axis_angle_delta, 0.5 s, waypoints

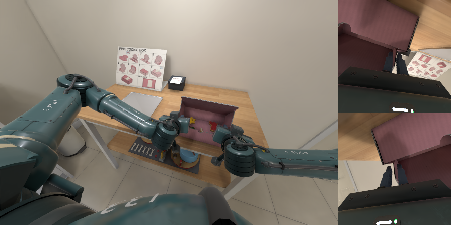R 482 -103 95, 91 -7 -41, 12 99 11, 16. L 488 101 95, 91 -2 -42, -3 99 -12, 11. Base. Head 19 40. Camera 110 27 443, 73 24 -64, 32 -95 0

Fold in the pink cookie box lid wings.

right position: -3.1 0.5 2.3; rotation: -0.61 0.41 0.68 3.3; gripper: 2.0
left position: -2.7 0.6 1.7; rotation: -0.54 0.74 -0.41 2.8; gripper: 2.0
